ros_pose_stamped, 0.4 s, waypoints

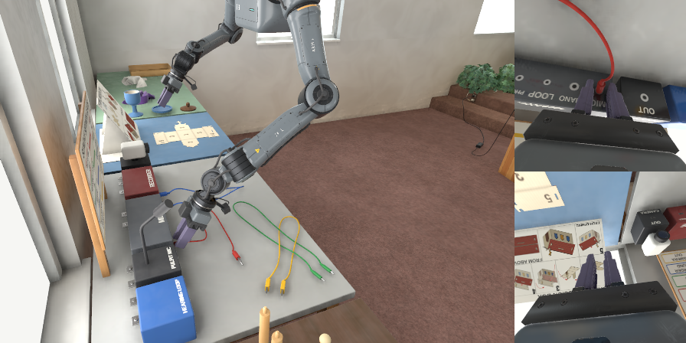R 376 -278 237, 57 6 -82, -9 100 1, 18. L 449 434 57, 55 0 -83, 0 100 0, 26. Base. Camera 534 1198 699, -34 -80 -49, -93 38 2
right_pose: {position: {x: 0.3763, y: -0.2778, z: 0.2367}, orientation: {x: -0.041, y: 0.953, z: 0.016, w: 0.300}}
right_gripper: {position: 0.0177}
left_pose: {position: {x: 0.4492, y: 0.4344, z: 0.0566}, orientation: {x: -0.001, y: 0.958, z: 0.001, w: 0.288}}
left_gripper: {position: 0.0265}
base: {forward: 0.0000, left: 0.0000, turn_left: 0.000}

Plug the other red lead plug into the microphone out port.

right_pose: {position: {x: 0.3764, y: -0.2776, z: 0.2366}, orientation: {x: -0.041, y: 0.953, z: 0.016, w: 0.300}}
left_pose: {position: {x: 0.4355, y: 0.4349, z: 0.0798}, orientation: {x: -0.019, y: 0.957, z: 0.006, w: 0.289}}
base: {forward: -0.0001, left: 0.0002, turn_left: 0.000}
